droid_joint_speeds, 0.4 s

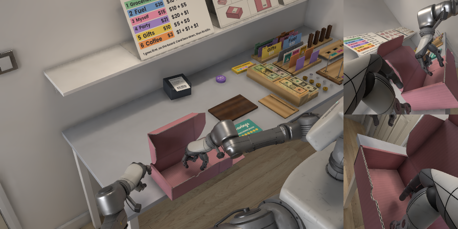R joints 46 35 -63 109 32 -61 39, 613 -17 50, 3 2 -100, 76 65 3, 29, tips 14 20 134, 16 82 135, 7 47 80, -11 44 71. L joints 42 69 -71 98 2 21 62, 623 206 124, 26 -50 -83, -39 73 -56, 20, tips 14 -25 134, 16 -76 136, 7 -47 80, -11 -44 71. Torso joints 704. Base. Camera -199 664 1198, 63 -45 -63, -60 -80 -3

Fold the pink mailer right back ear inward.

[-0.05, 0.50, 0.14, 0.46, 0.33, 0.29, -0.32, 0.71, 0.000, 0.000, 0.000, 0.000, 0.000, 0.000, 0.000, 0.000, 0.000, 0.000, 0.000, 0.000, -0.78, -0.11, 0.75, 0.67, -0.09, -1.12, -0.07, 0.81, 0.000, 0.000, 0.000, 0.000, 0.000, 0.000, 0.000, 0.000, 0.000, 0.000, 0.000, 0.000, 0.000, 0.000, 0.000, 0.000]
